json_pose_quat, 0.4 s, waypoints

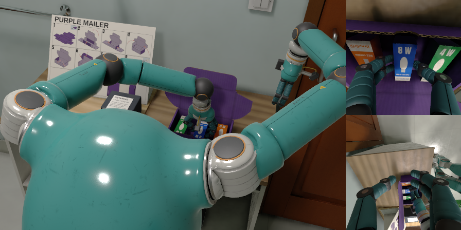R 560 -322 224, -1 12 -99, -100 2 1, 30, tips 0 -24 145, 12 23 147, -12 23 147. L 525 -84 39, 26 0 -97, -1 100 0, 37, tips 0 28 146, 12 -26 147, -12 -26 147. Base. Camera -524 -252 995, 74 19 -64, 28 -96 4
{"right": {"position": [0.560, -0.322, 0.224], "rotation": [0.038, -0.697, 0.714, 0.045], "gripper": 0.030, "thumb": [0.000, -0.024, 0.145], "index": [0.012, 0.023, 0.147], "middle": [-0.012, 0.023, 0.147]}, "left": {"position": [0.525, -0.084, 0.039], "rotation": [0.129, -0.004, 0.992, 0.000], "gripper": 0.037, "thumb": [0.000, 0.028, 0.146], "index": [0.012, -0.026, 0.147], "middle": [-0.012, -0.026, 0.147]}, "base": [0.000, 0.000, 0.000]}

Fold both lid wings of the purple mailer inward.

{"right": {"rotation": [0.040, -0.698, 0.714, 0.045], "thumb": [0.000, -0.025, 0.145]}, "left": {"position": [0.525, -0.084, 0.041], "gripper": 0.042, "thumb": [0.000, 0.029, 0.146], "index": [0.012, -0.029, 0.147], "middle": [-0.012, -0.029, 0.147]}}
